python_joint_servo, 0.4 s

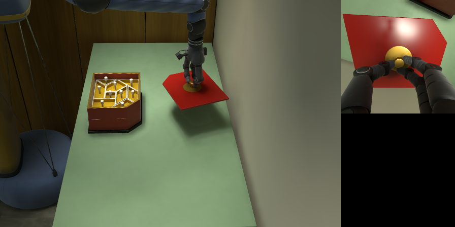R joints 88 54 -104 79 -74 1 18, 828 -543 993, 1 0 -100, -12 99 -1, 10, tips 0 -19 175, 15 20 178, -15 6 176. Torso joints 883. Base. Camera 394 -1911 1955, 19 76 -62, 97 -22 2
arm.servo_j([1.543, 0.947, -1.817, 1.377, -1.290, 0.017, 0.312])
arm.gripper.move(0.010)
arm.move_thumb(0.000, -0.019, 0.175)
arm.move_index(0.015, 0.020, 0.178)
arm.move_middle(-0.015, 0.006, 0.176)
torso.move(0.883)
base.move(0.000, 0.000, 0.000)

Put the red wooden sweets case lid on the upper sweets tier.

arm.servo_j([1.638, 1.021, -1.949, 1.548, -1.242, 0.028, -0.119])
arm.gripper.move(0.000)
arm.move_thumb(0.000, 0.009, 0.161)
arm.move_index(0.015, -0.008, 0.165)
arm.move_middle(-0.015, -0.004, 0.172)
torso.move(0.884)
